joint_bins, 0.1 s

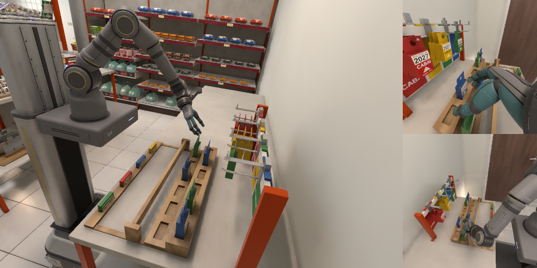R joints -15 33 18 114 95 -63 18, 521 83 940, 71 0 -71, 0 -100 0, 62, tips 12 2 105, 18 76 105, 4 76 105. Torso joints 575. Base. Camera 650 -632 1313, -15 86 -48, 97 23 11

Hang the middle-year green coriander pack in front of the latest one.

127 131 128 128 127 128 131 197 128 128 128 128 128 128 128 128 128 128 128 128 128
